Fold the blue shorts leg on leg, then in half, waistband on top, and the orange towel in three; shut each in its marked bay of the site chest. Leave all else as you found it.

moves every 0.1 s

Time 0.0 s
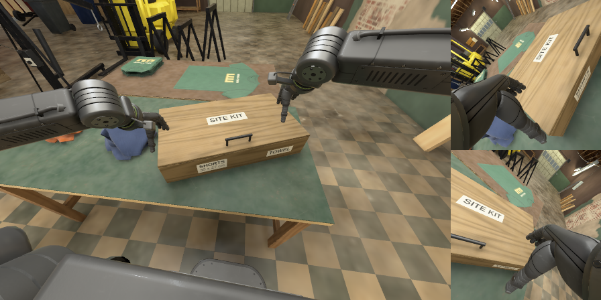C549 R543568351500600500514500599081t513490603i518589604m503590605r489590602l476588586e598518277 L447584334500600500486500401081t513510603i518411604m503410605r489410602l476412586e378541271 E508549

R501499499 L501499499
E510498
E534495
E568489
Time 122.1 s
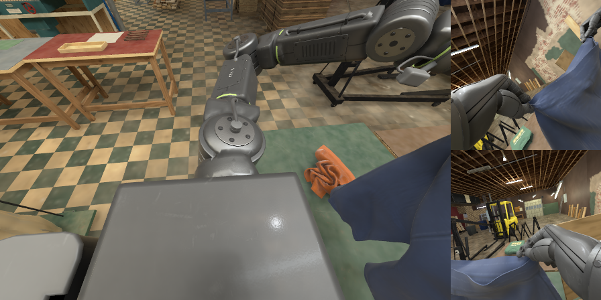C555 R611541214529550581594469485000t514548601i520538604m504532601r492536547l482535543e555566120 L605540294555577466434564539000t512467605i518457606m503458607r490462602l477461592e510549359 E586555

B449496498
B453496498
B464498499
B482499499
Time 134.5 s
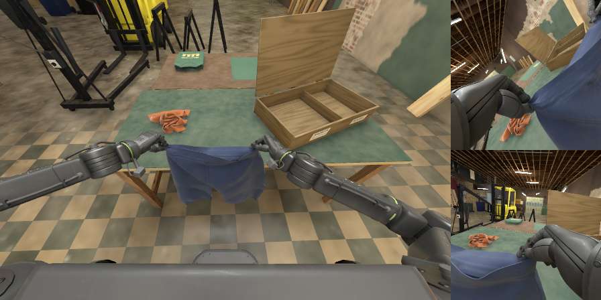C552 R524609336439571535512464593000t514549601i520538604m504532600r492536547l482535543e613591259 L443609336519590539461543419000t513466605i518457606m503458607r490462602l477461592e372561250 E500552

R500535500 L501535501
R501536503 L501536503
R501536506e491515496 L501536506e506518511
R501536508e490515498 L500536508e508518511
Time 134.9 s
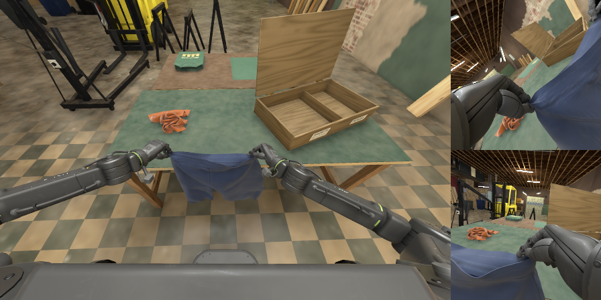C552 R525622337440572535511464593000t514549601i520538604m504532600r492536547l482535543e610597257 L444622338518590538461543418000t513466605i518456606m503458607r490462602l477461592e374567253 E500552

R501535510e488515500 L500535510
R501534512e487515500 L500533511
R501531513 L500530513
R500527515 L500527515
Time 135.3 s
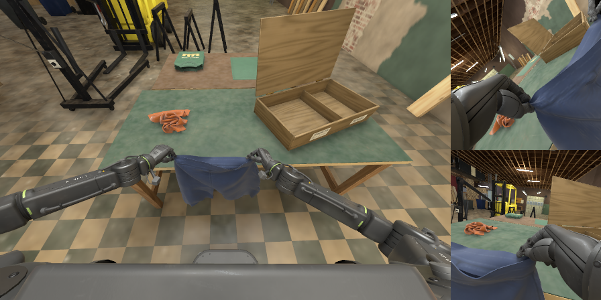C552 R525634342440572535511464593000t514549601i520538604m504532600r492536547l482535543e606602256 L443634342518591538461542418000t513466605i518456606m503458607r490462602l477461592e377575256 E500552

R501524518 L500524519
R501522523 L501522522
R501520528 L501520527
R501519531 L501518531
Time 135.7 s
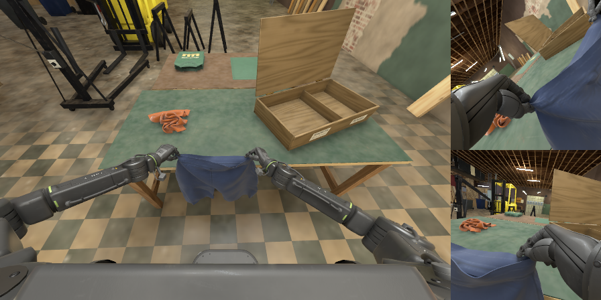C552 R524642351440572535511464593000t514549601i520538604m504532600r492536547l482535543e601606259 L444642351518591538461542418000t513466605i518456606m503458607r490462602l477461592e381581262 E500552

R501516533 L500515533
R501513533 L500512534
R501509533 L500509533
R501507533 L501507533
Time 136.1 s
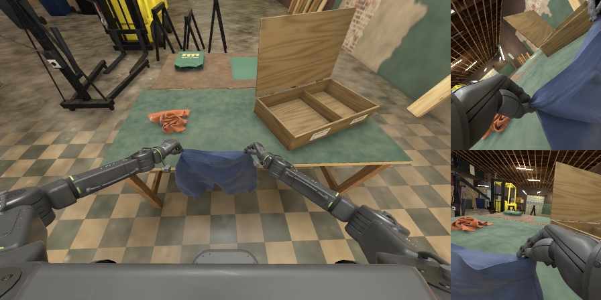C552 R524647362440572535511464593000t514549601i520538604m504531600r492536547l482535543e594607267 L444647363518591538461542418000t513466605i518456606m503458607r490462602l477461592e388585270 E500552

R501505533 L501506533
R501505534 L500505534
R501504535 L500503535
R501502535 L500502535
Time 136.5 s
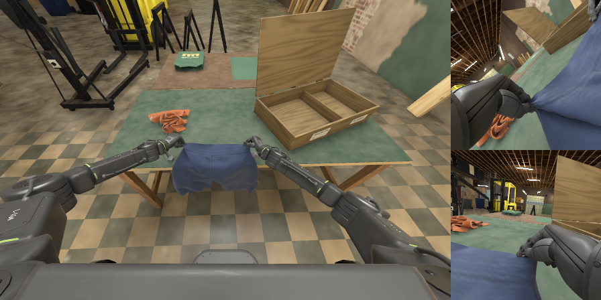C552 R525649375440572535511464593000t514549601i520538604m504531600r492536547l482535543e588605276 L444649375518591538461542418000t513466605i518456606m503458607r490462602l477461592e395585279 E500552

R501501529 L501500530
R501500522 L500499523
R501499513 L500498513
hold
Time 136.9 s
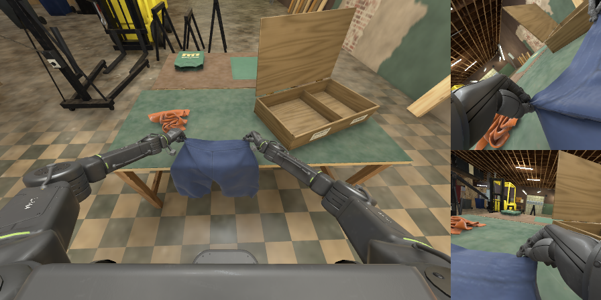C552 R525650382440572535511464593000t514549601i520538604m504531600r492536547l482535543e582603283 L443649383518591538461542418000t514466605i518456606m503458607r490462602l477461592e401584286 E500552

hold
hold
hold
B501500500
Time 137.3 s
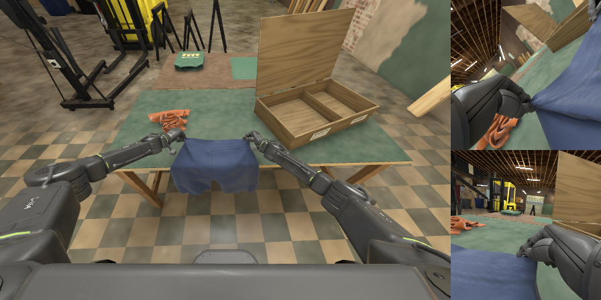C552 R525650383440572535511464593000t514549601i520538604m504531600r492536547l482535543e582602283 L444649383518591538461542418000t514466605i518456606m503458607r490462602l477461592e401584287 E500552

B508500500
B520500500
B533500500
B541500500
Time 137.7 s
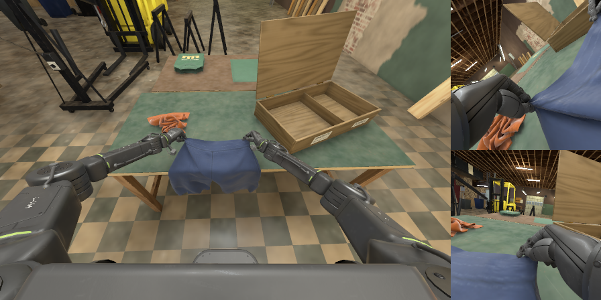C552 R525649384440572536511463592000t514549601i520538604m504531600r492536547l482535543e581603283 L444649384518590539461543418000t514466605i518456606m503459607r490462602l477461592e402584287 E500552

B545500500
Rt506532473 B545500500
B541500500
B533500500
